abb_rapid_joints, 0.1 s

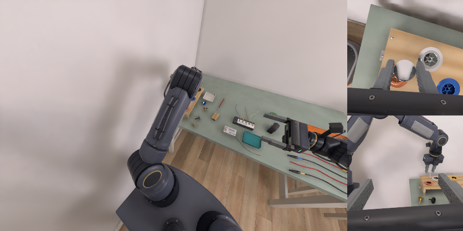R joints 15 32 7 91 57 89 52, 463 -91 327, -15 99 -7, 99 15 8, 110. L joints -14 51 -44 69 -3 64 97, 557 379 133, -10 27 -96, 94 35 0, 36. Torso joints 513. Camera 33 46 721, 49 38 -78, 61 -79 0
T_ROB_R: MoveAbsJ [15.1,32.5,7.3,91.4,57.1,88.9,52.1], vmax, fine, tool0;
T_ROB_R: g_MoveTo 110.0;
T_ROB_L: MoveAbsJ [-13.7,51.1,-43.9,69.0,-3.4,64.5,97.2], vmax, fine, tool0;
T_ROB_L: g_MoveTo 36.4;
Set_torso [513.4];

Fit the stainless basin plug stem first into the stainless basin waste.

T_ROB_L: MoveAbsJ [-14.2,55.2,-45.2,64.6,-7.6,64.7,94.9], vmax, fine, tool0;
T_ROB_L: g_MoveTo 0.0;
